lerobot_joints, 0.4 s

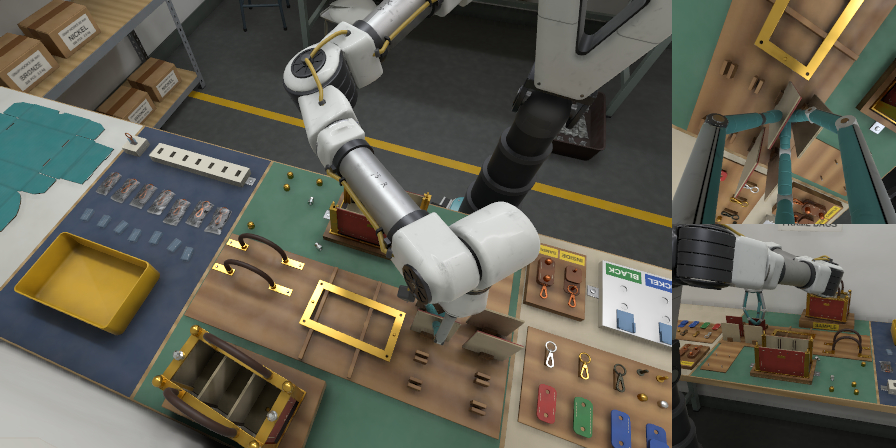R joints 70 27 -75 87 -109 94 49, 529 -36 84, 0 0 -100, -99 -15 0, 1, tips 0 -8 199, 6 4 198, -4 4 199. Torso joints 394. Base. Camera 773 -84 740, -44 -28 -86, -49 87 -4
{"j1.pos": 70.4, "j2.pos": 27.3, "j3.pos": -74.8, "j4.pos": 87.5, "j5.pos": -108.6, "j6.pos": 94.3, "j7.pos": 48.5, "grip.pos": 1, "thumb_x.pos": 0.0, "thumb_y.pos": -8.3, "thumb_z.pos": 198.8, "index_x.pos": 5.9, "index_y.pos": 4.2, "index_z.pos": 198.5, "middle_x.pos": -3.7, "middle_y.pos": 4.1, "middle_z.pos": 198.9, "t1.pos": 393.7, "forward.pos": 0.0, "left.pos": 0.0, "turn_left.pos": 0.0}

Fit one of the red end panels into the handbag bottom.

{"j1.pos": 74.4, "j2.pos": 28.1, "j3.pos": -73.2, "j4.pos": 89.5, "j5.pos": -104.9, "j6.pos": 98.2, "j7.pos": 43.6, "grip.pos": 0, "thumb_x.pos": 0.0, "thumb_y.pos": 2.2, "thumb_z.pos": 194.5, "index_x.pos": -3.0, "index_y.pos": -2.8, "index_z.pos": 194.4, "middle_x.pos": 7.3, "middle_y.pos": -5.9, "middle_z.pos": 192.9, "t1.pos": 393.7, "forward.pos": 0.0, "left.pos": 0.1, "turn_left.pos": 0.0}
